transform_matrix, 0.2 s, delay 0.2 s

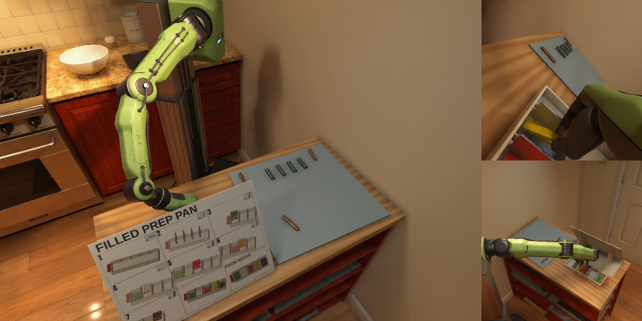R 228 -660 54, 18 -12 -98, 73 68 6, 1, tips 15 34 125, 16 55 126, 6 44 68, -10 41 61. Base. Camera 539 -1119 830, -20 69 -69, 96 27 -1
matrix: -0.656 0.732 0.184 0.228 0.725 0.679 -0.115 -0.660 -0.209 0.058 -0.976 0.054; gripper: 0.001; thumb: 0.015 0.034 0.125; index: 0.016 0.055 0.126; middle: 0.006 0.044 0.068; ring: -0.010 0.041 0.061
base: 0.000 0.000 0.000

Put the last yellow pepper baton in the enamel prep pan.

matrix: -0.656 0.732 0.184 0.228 0.725 0.679 -0.115 -0.660 -0.209 0.058 -0.976 0.046; gripper: 0.000; thumb: 0.016 0.039 0.123; index: 0.017 0.050 0.124
